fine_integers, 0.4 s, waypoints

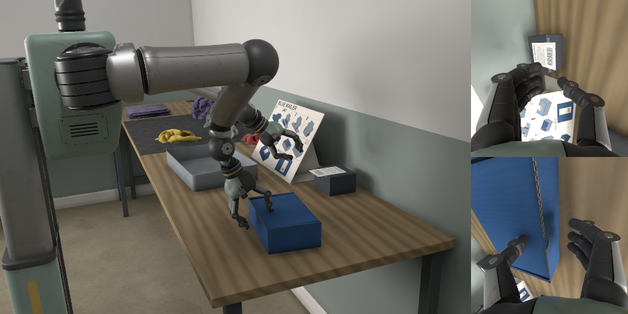R 486 -8 890, 38 -5 -92, -91 13 -39, 67, tips 0 -46 145, 23 39 147, 0 39 146, -23 39 147. L 738 246 984, 73 -12 -68, -66 15 -74, 26, tips 0 22 144, 23 -21 147, 0 -21 147, -23 -21 147. Base. Camera 58 -1114 1425, 31 91 -29, 94 -33 -5
48557,-765,89022,-18633,21533,-4291,6679,0,-4595,14489,2303,3891,14694,0,3854,14621,-2303,3867,14693,73843,24603,98388,-15660,19130,-8151,2589,0,2241,14447,2303,-2120,14651,0,-2118,14660,-2303,-2108,14684,0,0,0

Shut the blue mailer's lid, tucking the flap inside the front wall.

48546,-802,88727,-18695,21598,-4191,5086,0,-3953,14480,2303,3879,14701,0,3834,14620,-2303,3855,14701,75958,24728,98135,-17030,17623,-7669,2593,0,2269,14472,2303,-2100,14656,0,-2204,14695,-2303,-2142,14723,-12,-52,-2
